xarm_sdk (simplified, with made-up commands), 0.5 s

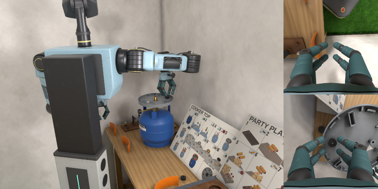R 442 -315 1008, -9 -11 -99, -72 70 -1, 30, tips 19 -23 131, 19 24 131, -19 23 131, -19 -24 131. L 383 116 848, 0 0 -100, -57 82 0, 12, tips 18 14 131, 19 -14 131, -19 -14 131, -19 14 131. Base. Camera -959 -549 1466, 91 26 -31, 26 -97 -5
right.set_servo_cartesian([442.3, -315.3, 1008.4, -179.6, -8.0, -134.3])
right.set_gripper_position(231)
right.move_thumb(19.0, -23.0, 131.2)
right.move_index(18.6, 23.5, 131.3)
right.move_middle(-18.6, 22.9, 131.2)
right.move_ring(-18.6, -23.6, 131.1)
left.set_servo_cartesian([383.4, 116.2, 847.8, 179.8, -0.2, -145.5])
left.set_gripper_position(91)
left.move_thumb(18.1, 13.8, 131.3)
left.move_index(18.6, -14.3, 131.4)
left.move_middle(-18.6, -13.9, 130.6)
left.move_ring(-18.6, 14.1, 130.7)
base.move(0.0, 0.0, 0.0)

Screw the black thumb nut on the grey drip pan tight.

right.set_servo_cartesian([447.4, -316.6, 1010.9, -179.5, -17.5, -68.1])
right.set_gripper_position(232)
right.move_thumb(18.9, -22.5, 131.0)
right.move_index(18.6, 23.9, 131.3)
right.move_middle(-18.6, 22.8, 131.1)
right.move_ring(-18.6, -23.5, 130.9)
left.set_servo_cartesian([383.4, 116.1, 847.9, 179.8, -0.2, -145.5])
left.set_gripper_position(88)
left.move_index(18.6, -14.3, 131.5)
left.move_middle(-18.6, -14.0, 130.5)
left.move_ring(-18.6, 14.2, 130.7)
